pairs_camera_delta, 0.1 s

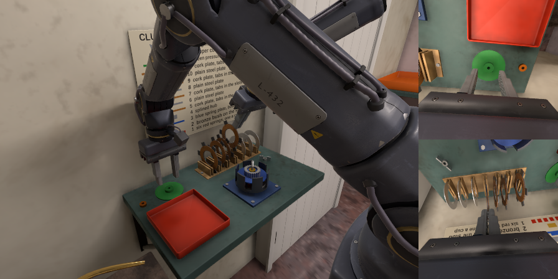R 86 -48 695, -31 64 71, -79 25 -57, 2. L -115 102 627, 4 90 44, -78 30 -54, 41. Base. Camera 408, -4 -90 -43

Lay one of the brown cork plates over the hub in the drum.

R: position x=+8 y=-33 z=-16 rotation rx=-5.4 ry=-2.7 rz=+6.1 grip=-2 | L: position x=+0 y=+0 z=+0 | base forward=+0 left=+0 turn_left=+0.0
